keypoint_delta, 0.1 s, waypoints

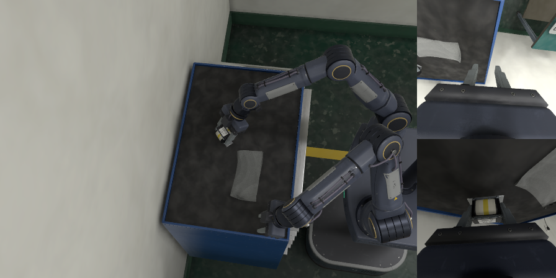R -80 1615 674, -45 85 -28, 52 0 -86, 57. L 48 1535 319, -43 90 6, -13 0 -99, 39. Camera 1667, -8 92 38, 100 8 0

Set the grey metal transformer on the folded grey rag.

R534500444504500493494500510 L500500500500501500501501500
